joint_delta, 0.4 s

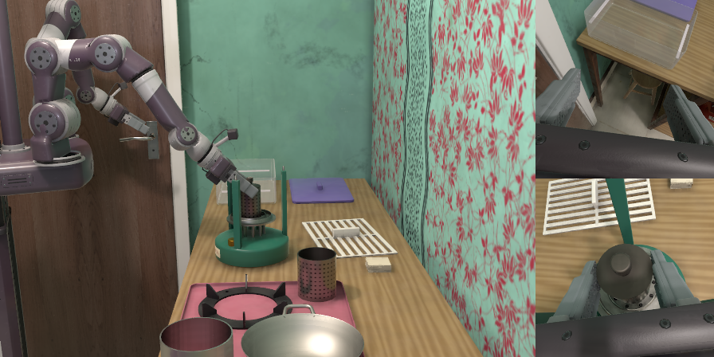R joints 24 0 75 73 141 19 26, 531 -350 188, 74 -10 -66, -13 -99 1, 57. L joints 54 -7 38 137 120 48 8, 349 337 270, 82 2 -58, -2 -100 -5, 94. Torso joints 779. Base. Camera 70 -1883 602, 31 92 -24, 95 -32 -2

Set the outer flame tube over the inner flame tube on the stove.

R499491496510496498505515 L501500500500500500500500 B500500500
